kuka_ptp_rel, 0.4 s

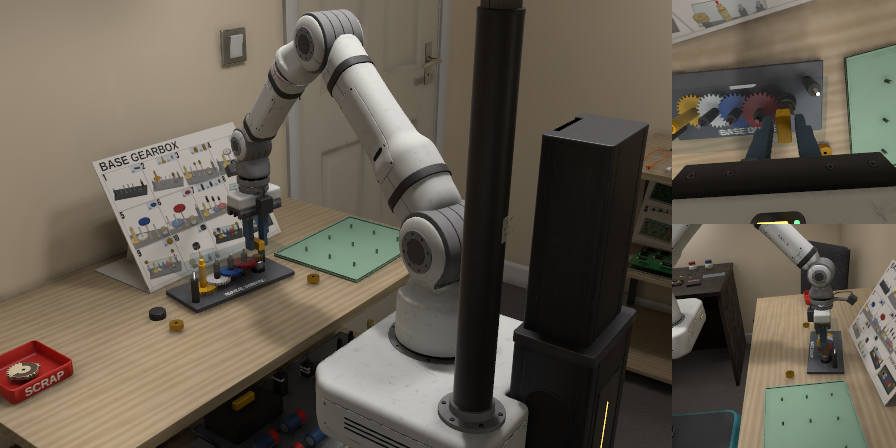R joints 17 44 92 0 44 -8, 623 -172 845, 0 0 -100, -15 -99 0, 25. Torso joints 480. Base. Camera -466 941 1511, 57 -73 -37, -79 -61 0

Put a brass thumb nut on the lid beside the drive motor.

PTP_REL {A1 -0.01, A2 -1.36, A3 -0.16, A4 0.01, A5 1.51, A6 -0.01}
